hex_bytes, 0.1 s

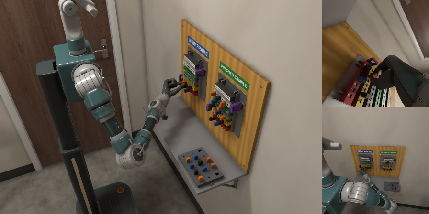R 88 857 1294, 89 -23 39, -40 -1 92, 0, tips 15 35 124, 16 56 126, 6 45 63, -10 43 56, -22 41 51. Base. Camera 1974, -2 62 79, 100 3 0

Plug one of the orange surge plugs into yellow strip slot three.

7FF806816800800800FE6800800800800800800800800800800800800800800800800800800
